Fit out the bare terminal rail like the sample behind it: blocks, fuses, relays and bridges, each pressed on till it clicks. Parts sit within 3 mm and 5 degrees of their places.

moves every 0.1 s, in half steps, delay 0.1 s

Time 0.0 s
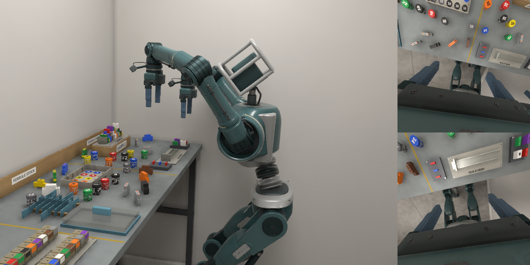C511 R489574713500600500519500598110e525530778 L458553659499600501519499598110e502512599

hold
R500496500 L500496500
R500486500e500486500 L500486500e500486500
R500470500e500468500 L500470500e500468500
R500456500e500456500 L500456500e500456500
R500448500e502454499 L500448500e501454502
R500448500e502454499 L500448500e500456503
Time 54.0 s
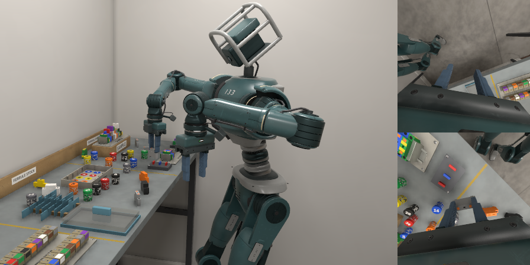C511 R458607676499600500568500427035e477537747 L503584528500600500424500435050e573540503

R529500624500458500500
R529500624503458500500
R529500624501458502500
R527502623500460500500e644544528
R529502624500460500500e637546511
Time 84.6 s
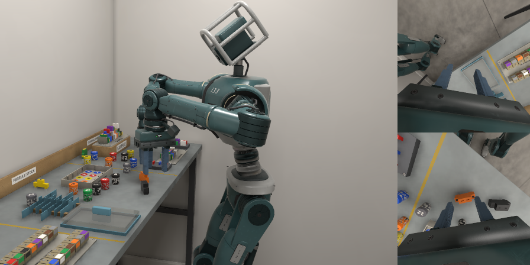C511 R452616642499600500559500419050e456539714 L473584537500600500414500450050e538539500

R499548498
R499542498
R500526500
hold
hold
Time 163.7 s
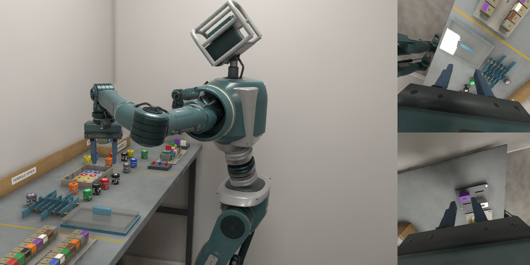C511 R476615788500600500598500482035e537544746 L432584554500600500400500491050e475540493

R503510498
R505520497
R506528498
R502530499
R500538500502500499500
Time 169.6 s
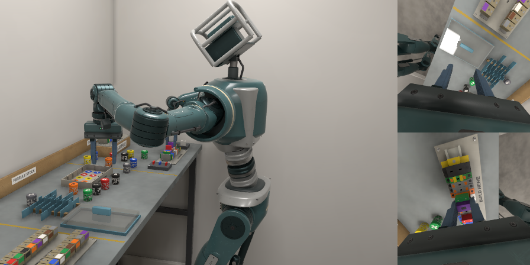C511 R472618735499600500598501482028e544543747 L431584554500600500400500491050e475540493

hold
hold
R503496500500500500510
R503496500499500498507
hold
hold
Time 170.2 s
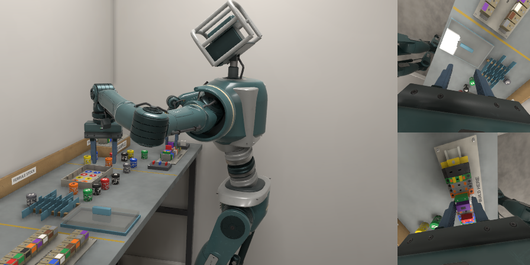C511 R472617735500600499598500482035e544543747 L432583554500600500400500491050e475540493

R501488504
R502464510
R512454538
R524470579
R535490612
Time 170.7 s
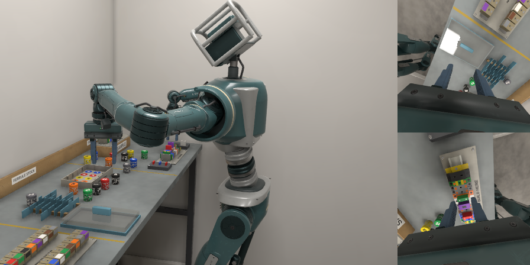C511 R475610744500600499598500482035e548541747 L432584553500600500400500491050e475540493

R539498624e530500498
R539502622e523498498
R538504620503500500500e512500499
R531516600e500502500
R521532568
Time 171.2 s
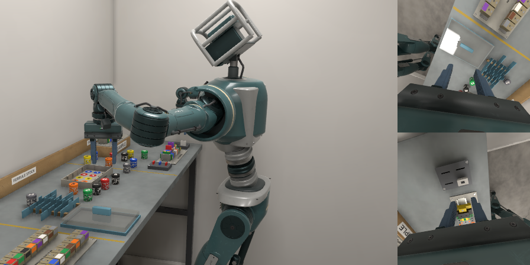C511 R484610772500600500598500482035e553542747 L432584554500600500400500491050e475540493

R509532533
R502518510
R500504500
hold
hold
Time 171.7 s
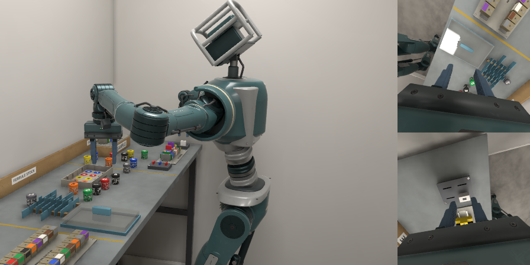C511 R486615778501600500598499482035e552543747 L432584554500600500400500491050e475539493

R500510497
R504520495
R502528496
R502530499
R499538498
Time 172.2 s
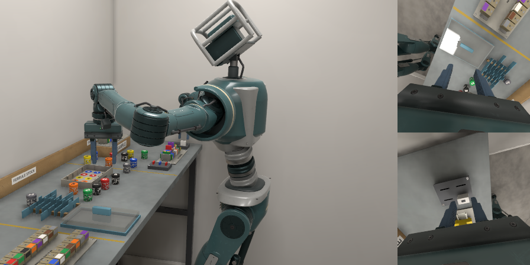C511 R486619778501600500598499482035e552543747 L432584554500600500400500491050e475539493

R500544500
R500532500
hold
hold
hold
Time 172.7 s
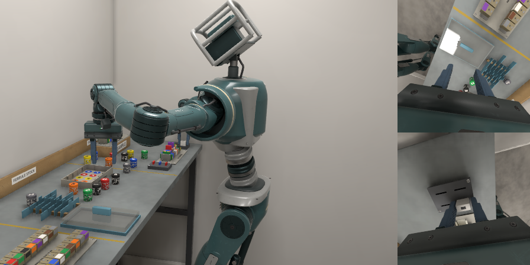C511 R486626777501600500598499482035e550545747 L432584554500600500400500491050e475539493

R498500501501502502480
hold
R500500500500500500500
hold
R500496500
R500472500
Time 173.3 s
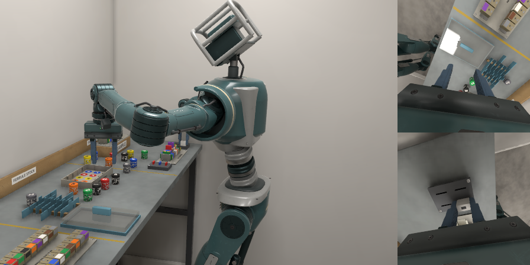C511 R486626777500600500598500482028e550545747 L432584554500600500400500491050e475539493

R498444494
R486428466
R472430432
R458456405
R452484394
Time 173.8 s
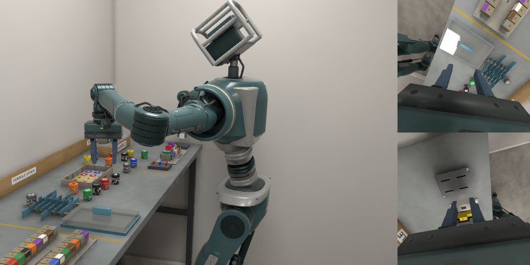C511 R482612768500600501598500481028e553542747 L432584554500600500400500491050e475539493

R462508412e476494500 Le500502500
R475518444498500501500e480492499
R490516475e488500501
Re497502500
R500502500
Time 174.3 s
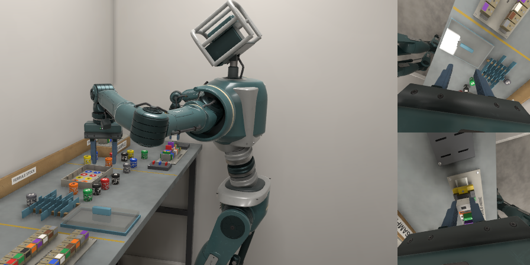C511 R475613752499600501598501482028e548541747 L432584554500600500400500491050e475540493

hold
R500500500
R501504502
R502510503
R502510503
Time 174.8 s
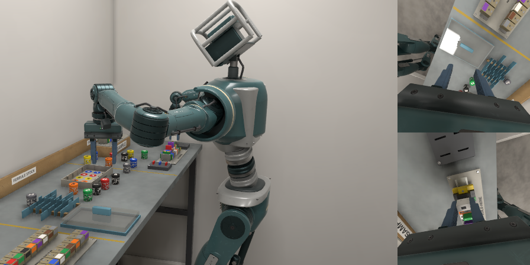C511 R475614752499600500598501482028e548542747 L432584554500600500400500491050e475540493

R501510502
R500512500
R500516500
R501514502
hold
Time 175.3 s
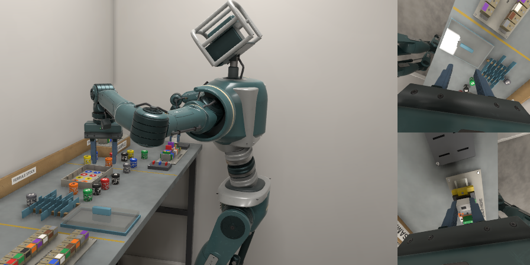C511 R475616753499600500598501482028e548542747 L432584553500600500400500491050e475540493

hold
R501514502
R501518502
R501518502
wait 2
R501524502
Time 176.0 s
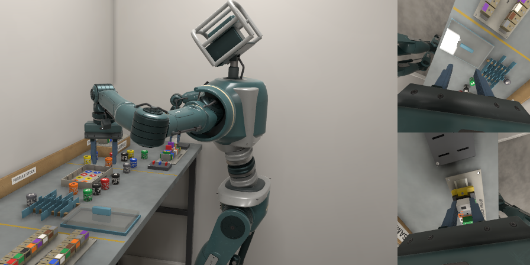C511 R475617753499600500598501482028e548542747 L432584553500600500400500491050e475540493

R501532502
R501534502
R501536502
hold
hold
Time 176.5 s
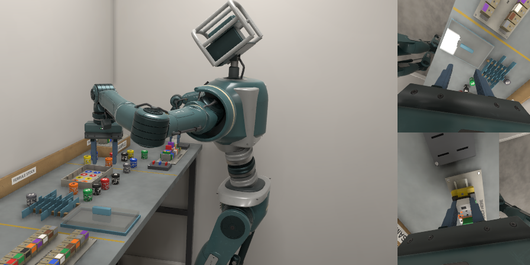C511 R475618752499600501598501482028e548543747 L432584553500600500400500491050e475540493

hold
R501538502
R501544502
R501546502
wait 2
R501524502
R501506502
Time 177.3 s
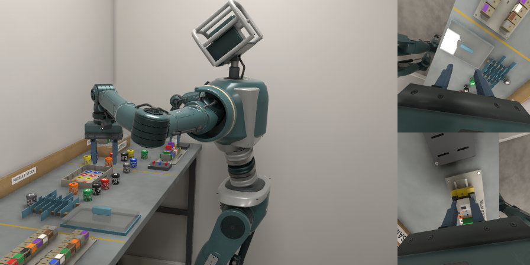C511 R475618752499600501598501482028e547543747 L432584553500600500400500491050e475540493

R501500502
R501496502
hold
hold
R500496500500500500510
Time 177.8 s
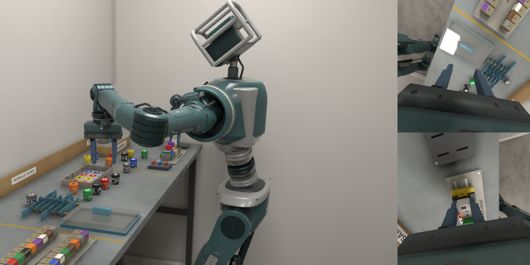C511 R475618753499600500598501482028e548543747 L431583554500600500400500491050e475540493

R501496502500500500507
R500498500
hold
R499496498
R499476496
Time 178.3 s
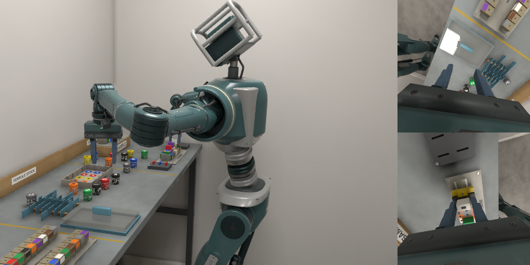C511 R475617753499600500598501482035e548543747 L431584554500600500400500491050e475540493

R498456484
R492460447
R484478408
R479492387e467492499
R480500385e453488496
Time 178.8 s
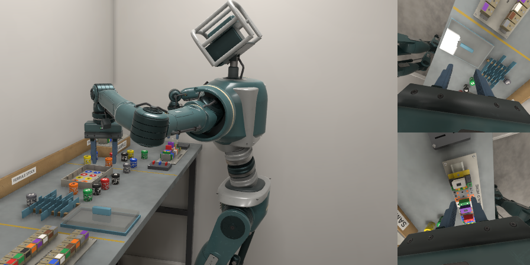C511 R473610737499600500598501482035e546541747 L432584554500600500400500491050e475540493

R479502383499498498500
R480502385
R480500385
R480500385
R479504387
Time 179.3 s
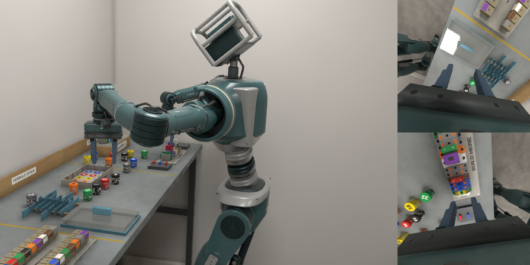C511 R467610706500600500598500482035e530539745 L432584554500600500400500491050e475540493

R481510393
R486524422499500498500e434500476
R492532457e459508483
R498526487e481506491
Re500506500
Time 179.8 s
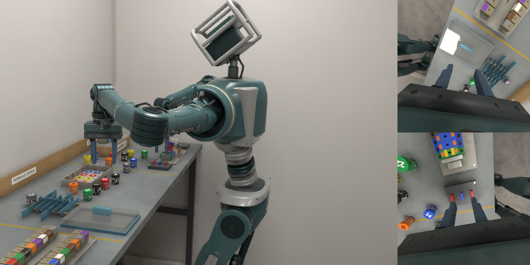C511 R464615689500600500598499482035e516540740 L432584554500600500400500491050e475540493

hold
R500500500
R497502500501500502482
R494524502
R491542501502502499500
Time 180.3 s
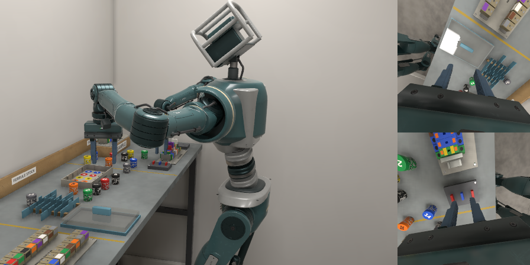C511 R464616689499600500598501482025e516541740 L432584554500600500400500491050e474540493

R493544500
R497536500
R500530500
R500526500
R500518500
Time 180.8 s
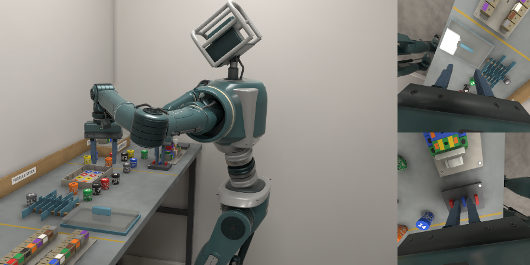C511 R463625689500600500598500482017e513545739 L432584554500600500400500491050e474540493

hold
hold
hold
R500500500500500500483
hold
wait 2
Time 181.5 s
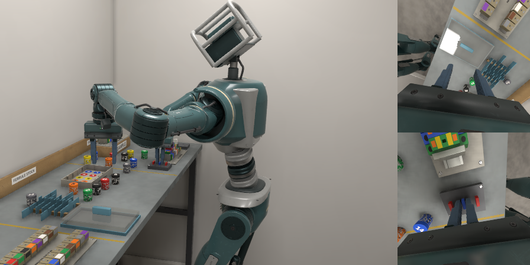C511 R463627689500600501598500482007e513546738 L432584554500600500400500491050e474540493

hold
hold
R500484500
R500460500
R502432510
R507410524
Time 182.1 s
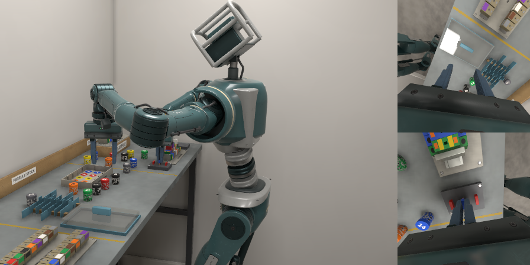C511 R463623689500600501598500482005e514545739 L432584554500600500400500491050e474540493

R514418554498500501500e558462523
R519450587e574476526
R525484609
R527506615
R522518597
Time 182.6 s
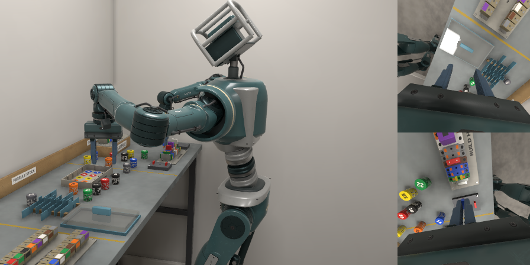C511 R466608706500600500598500481005e530538745 L432584554500600500400500491050e475540493

R513534560
R506536525
R500520507
hold
hold
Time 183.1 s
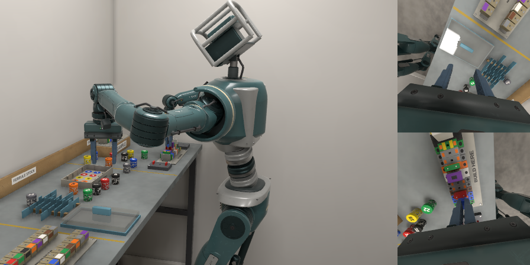C511 R470614720500600500598500482005e538541746 L431584554500600500400500491050e475540493

hold
hold
R496504498
R493508497500498500500
R494510499
R497508500
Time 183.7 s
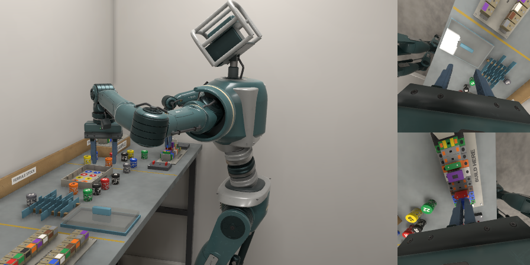C511 R469615720500600500598500482005e537542746 L431584554500600500400500491050e475540493

R500512500
R500514500
R500510500
R500504500
hold
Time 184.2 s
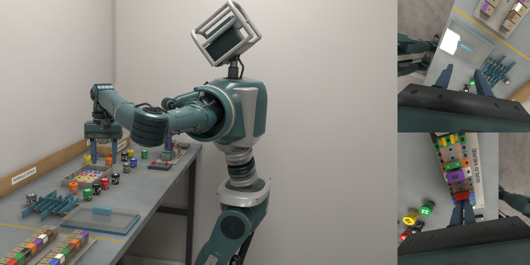C511 R469618720500600500598500482005e536542746 L432584554500600500400500491050e475540493

hold
R500512500
R500522500
R500524500
R500528500
R500530500
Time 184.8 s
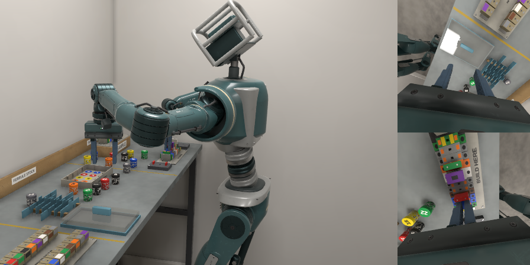C511 R469619720500600501598501482005e536543746 L432583553500600500400500491050e475540493

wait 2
R500518500
R500506500
R500500500
R500496500e499494498
Re500490500
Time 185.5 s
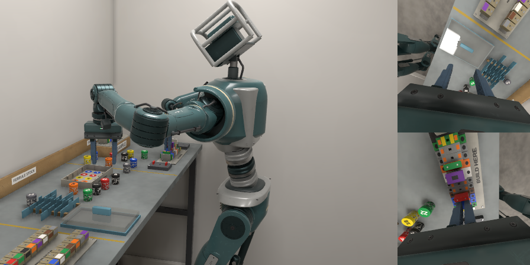C511 R469619720500600500598500482005e536543746 L432584554500600500400500491050e475540493

hold
hold
hold
R500496500500500500511
hold
hold
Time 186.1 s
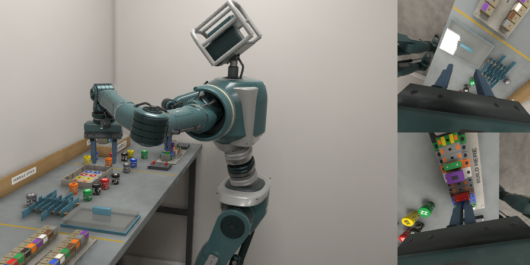C511 R469619720500600500598500482006e536542746 L431584554500600500400500491050e475540493

hold
R499496498
R497476492
R492456479
R474462442
